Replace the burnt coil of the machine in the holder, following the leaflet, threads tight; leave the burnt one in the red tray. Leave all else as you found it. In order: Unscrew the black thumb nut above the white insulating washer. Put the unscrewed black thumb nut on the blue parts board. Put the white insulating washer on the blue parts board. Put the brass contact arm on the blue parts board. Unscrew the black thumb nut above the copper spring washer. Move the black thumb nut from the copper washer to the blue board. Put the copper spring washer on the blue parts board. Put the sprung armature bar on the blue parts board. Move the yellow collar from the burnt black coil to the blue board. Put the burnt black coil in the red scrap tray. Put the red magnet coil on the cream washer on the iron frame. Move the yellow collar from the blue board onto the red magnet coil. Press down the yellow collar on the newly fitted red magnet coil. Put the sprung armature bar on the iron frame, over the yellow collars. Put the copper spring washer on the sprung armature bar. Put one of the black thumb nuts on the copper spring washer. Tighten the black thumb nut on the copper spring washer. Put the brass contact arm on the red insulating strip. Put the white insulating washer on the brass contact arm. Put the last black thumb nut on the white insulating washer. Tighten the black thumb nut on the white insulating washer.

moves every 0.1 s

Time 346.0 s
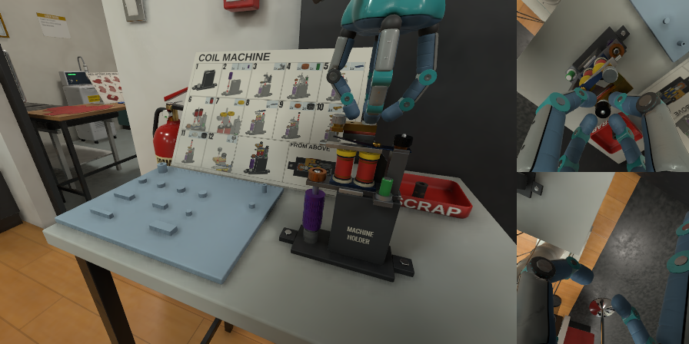C525 R587501278500600500575500434030t500479611i594500611m500522611r407500611e626441218 L531514315500600500405500530022t500518623i518500623m500482623r482500623e460464316 E522524

L500498499500489500500
hold
hold
L499499499500502500500t500495500i497500500m500504500r504500500
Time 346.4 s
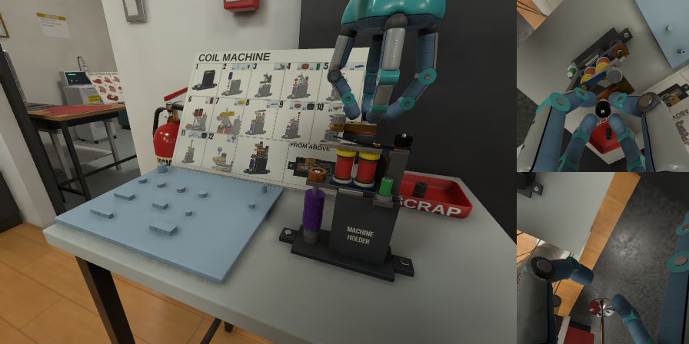C525 R587501278500600500575500434030t500479611i594500611m500522611r407500611e626441218 L531514315500600500404500526021t500518623i518500623m500482623r482500623e460464316 E522524

L499499499500503500500t500494500i496500500r505500500
L500499499500504500500i496500500m500505500r505500500
L500498499500507500500i496500500m500504500r505500500
L500498499500515500500t500496498i496500498m500504498r505500498
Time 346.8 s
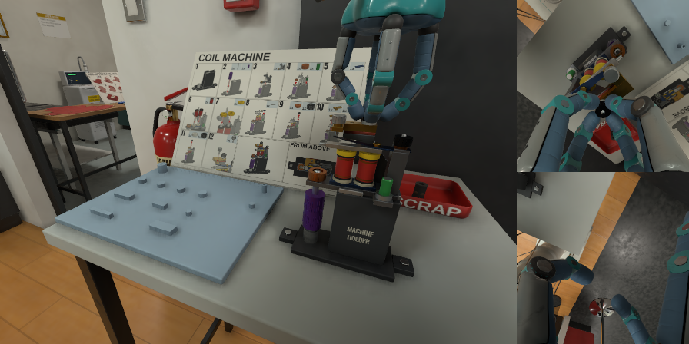C525 R587501279500600500575500434030t500479611i594500611m500522611r407500611e626441218 L531514315500600500407500536013t500513624i514500623m500486623r486500624e460464316 E522524

L500499499500524499500t500491495i489500494m500511494r512500493
L500499499500536499500t500489494i487500493m500514492r514500491
L499498499500547500500t500491495i490500495m500512494r512500493
L500498498501552500500t500491495m500512493
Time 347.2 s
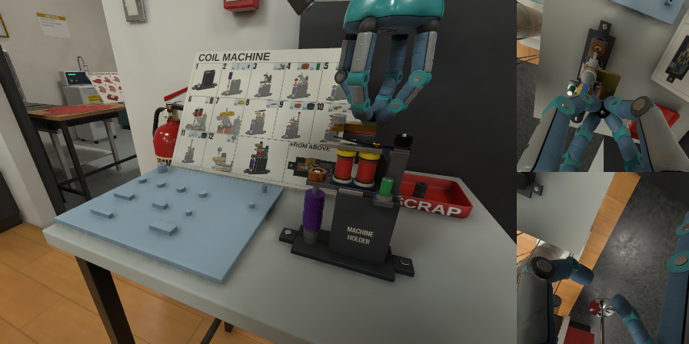C525 R587501278500600500575500434030t500479611i594500611m500522611r407500611e626441218 L531514316500600500443500582010t500511623i512500622m500488622r488500622e460465316 E522524

L500498498500553499500t500490494i489500494m500514492r514500492
L499498498500554499500t500488493i486500492m500516491r516500491
L499498498500554499500t500486492i484500490m500518489r518500489
L499497498500553500500t500485491i483500489m500519487r520500487
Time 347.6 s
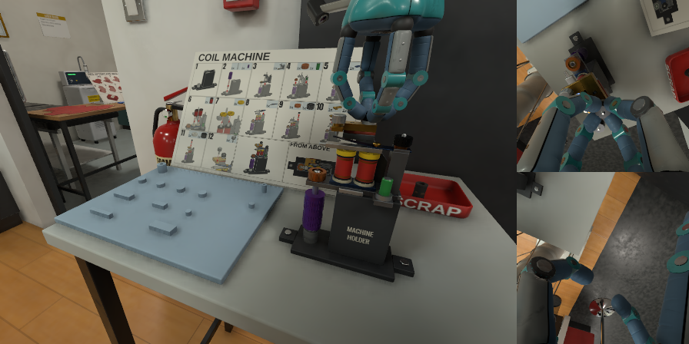C525 R587501278500600500575500434030t500479611i594500611m500522611r407500611e626441217 L531514316500600500520500598009t500511623i511500621m500488622r488500622e459467316 E522524

L499497498500553500500m500519488
L499497498500554499500
L499497498500554499500i483500489
L499497498500554499500
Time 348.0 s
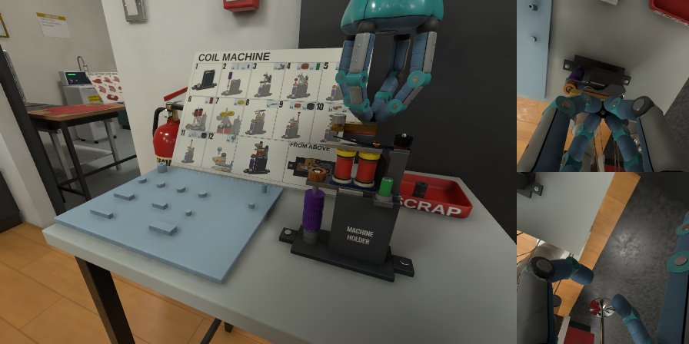C525 R587501278500600500575500434030t500479611i594500611m500522611r407500611e626441217 L531514315500600500585500553009t500511623i511500621m500488622r488500622e460468316 E522524

L499497498500554499500t500484490i482500489m500520487r520500487
L498497498501553499500
L498497498501554500500
L498497499500554500500
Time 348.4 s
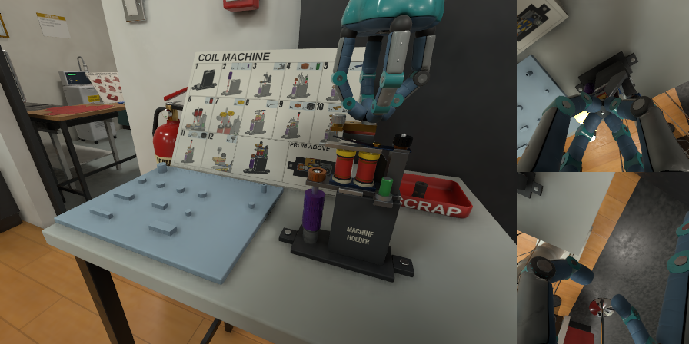C525 R587501278500600500575500434030t500479611i594500611m500522611r407500611e626441217 L531514315500600500597500475009t500511623i511500621m500488622r489500622e460469316 E522524

L498497499500554500500
L498497499500553499500
L498497499500553499500
L498497499500554500500
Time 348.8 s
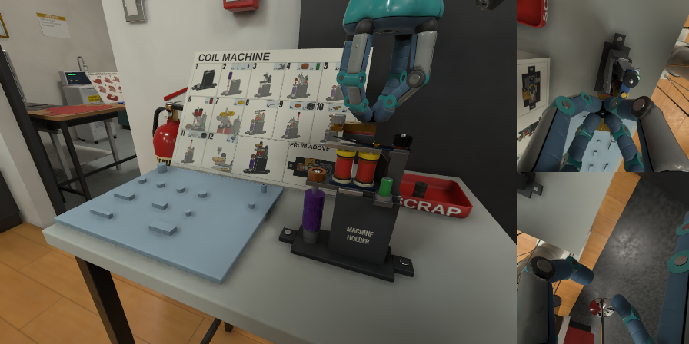C525 R587501278500600500575500434030t500479611i594500611m500522611r407500611e626441218 L531514315500600500549500413009t500511623i511500621m500488622r489500622e460470316 E522524

L499497499501554500500
L499497499500553499500
L499497499500554499500t500487492i485501491m500517490r517501490
L499497499500554500500t500488494i487501493m500515492r515501492
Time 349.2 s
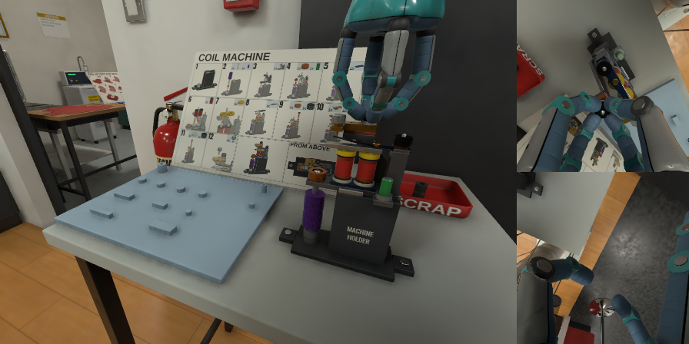C525 R587501278500600500575500434030t500479611i594500611m500522611r407500611e626441218 L531514315500600500471500404009t500511623i511500621m500488622r489500622e460470316 E522524

L499497499501551500500t500487492i485501491m500517490r517501490
L499497499500539499500t500485491i483501490m500520488r519501488
L499497499500526499500i482501489m500520487r520501487
L499498499500494500500r519501488
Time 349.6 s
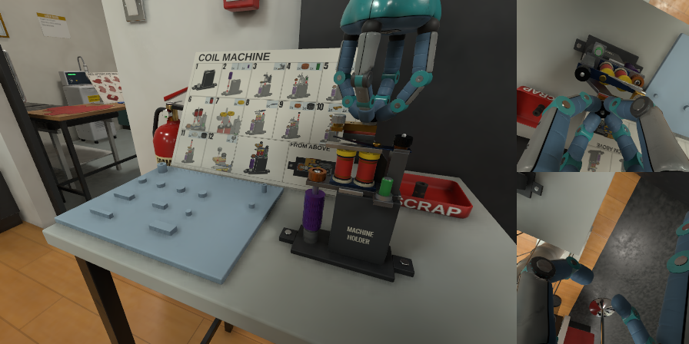C525 R587501278500600500575500434030t500479611i594500611m500522611r407500611e626441218 L531514315500600500430500428009t500511623i512500621m500488622r489500622e460471316 E522524

Li483501489r519501488
hold
hold
hold
L499498499501507500500
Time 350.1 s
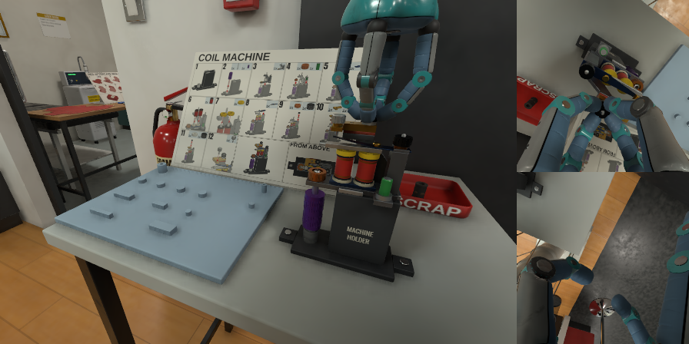C525 R587501279500600500575500434030t500479611i594500611m500522611r407500611e626441218 L531514315500600500439500420009t500511623i511500621m500488622r489500622e460470316 E522524

L500498499501514500500
L500498499500516500500i484501490m501519488r518501488
L500498499500516500500
L500498499500516500500
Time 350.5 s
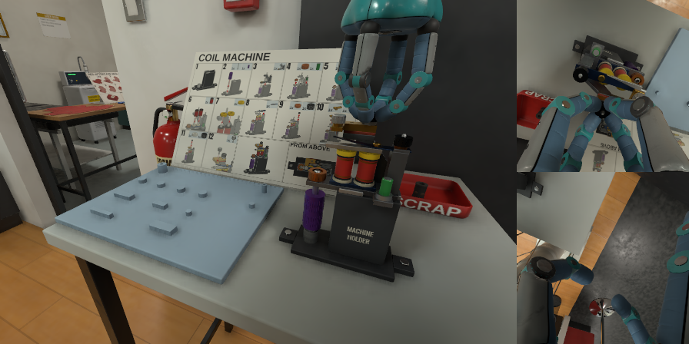C525 R587501279500600500575500434030t500479611i594500611m500522611r407500611e626441218 L531514315500600500424500435009t500511623i511500621m500488622r488500622e460470316 E522524

L500498499500515500500
L500498499500512500500
L500498499500495500500
hold
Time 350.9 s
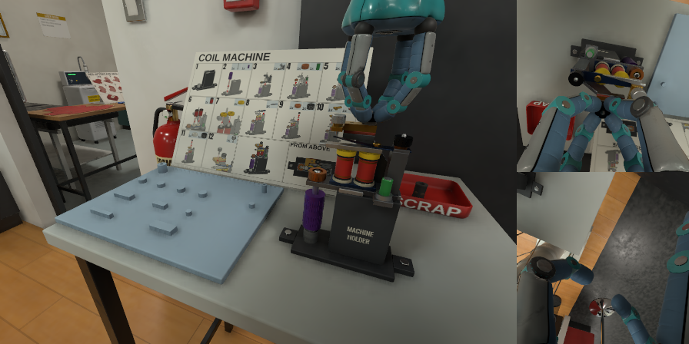C525 R587501279500600500575500434030t500479611i594500611m500522611r407500611e626441218 L531514315500600500418500443009t500511623i511500621m500488622r488500622e460471316 E522524

hold
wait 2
Lt500491495i490501495m500511494r511501494
Lt500499500i499500500m500501500r501500500
Lt500501500i501500500m500499500r499500500
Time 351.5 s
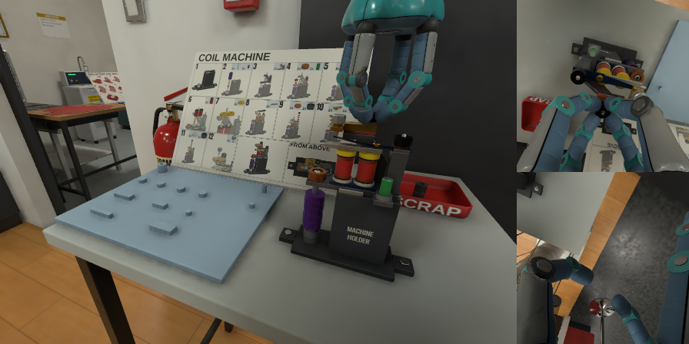C525 R587501279500600500575500434030t500479611i594500611m500522611r407500611e626441218 L531514315500600500420500440011t500512623i512500622m500487623r487500623e460470316 E522524

Lt500503500i503500500m500498500r498500500
Lt500503499i504500499m500497499r497500499
L499499499t500504499m500496499r497500499
Li502500500m500497500r497500500
